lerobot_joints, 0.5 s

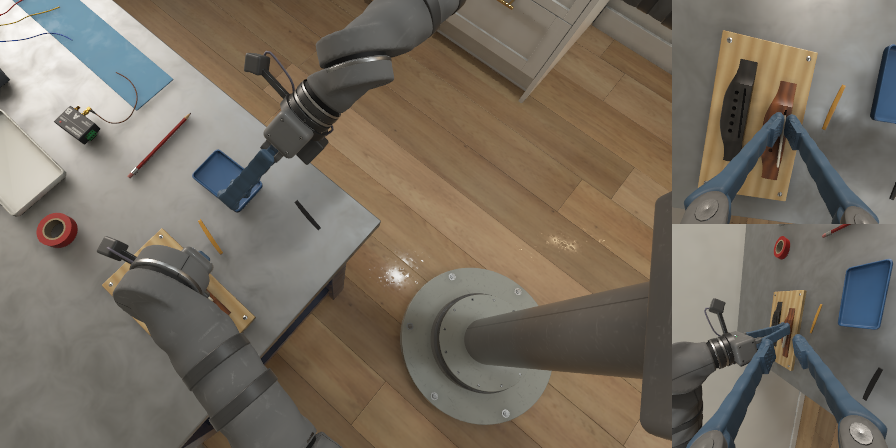R joints 88 34 -93 96 -122 42 74, 677 -2 170, 53 58 -62, -1 -73 -69, 26. L joints 72 17 -68 55 -143 90 -15, 749 131 37, 29 -12 -95, -39 -92 0, 2. Camera 475 172 735, 8 -28 -96, -96 -28 0
{"right_j1.pos": 87.8, "right_j2.pos": 34.5, "right_j3.pos": -93.5, "right_j4.pos": 95.8, "right_j5.pos": -121.7, "right_j6.pos": 41.8, "right_j7.pos": 74.2, "right_grip.pos": 21, "left_j1.pos": 72.3, "left_j2.pos": 17.2, "left_j3.pos": -68.1, "left_j4.pos": 54.7, "left_j5.pos": -142.9, "left_j6.pos": 89.7, "left_j7.pos": -15.2, "left_grip.pos": 1}

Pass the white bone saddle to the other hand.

{"right_j1.pos": 87.8, "right_j2.pos": 34.5, "right_j3.pos": -93.5, "right_j4.pos": 95.8, "right_j5.pos": -121.7, "right_j6.pos": 41.7, "right_j7.pos": 74.2, "right_grip.pos": 21, "left_j1.pos": 71.6, "left_j2.pos": 17.1, "left_j3.pos": -67.4, "left_j4.pos": 54.9, "left_j5.pos": -143.5, "left_j6.pos": 87.1, "left_j7.pos": -14.1, "left_grip.pos": 0}
